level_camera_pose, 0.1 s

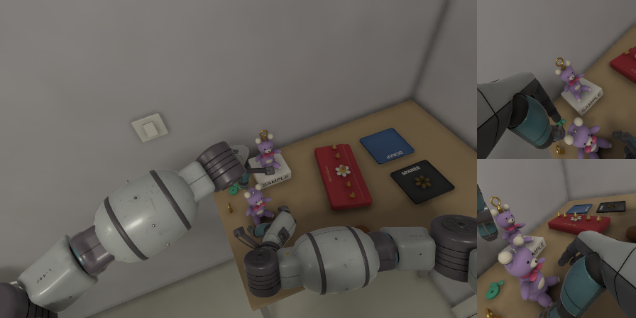R -46 825 430, -37 71 60, 85 0 52, 63, tips 21 1 153, 22 115 155, 8 54 93. L -94 685 488, 1 100 1, 4 0 -100, 0, tips 22 -43 153, 24 -74 155, 9 -54 93. Base. Camera 872, -13 76 63, 99 16 0
R488706358463571560585500552063t500500500i500500500m500500500 L476671372501600501504500400000t500500500i500500500m500500500 B500500500

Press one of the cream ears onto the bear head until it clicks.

Rm500500499 L481673373500600500516500401000m499500500
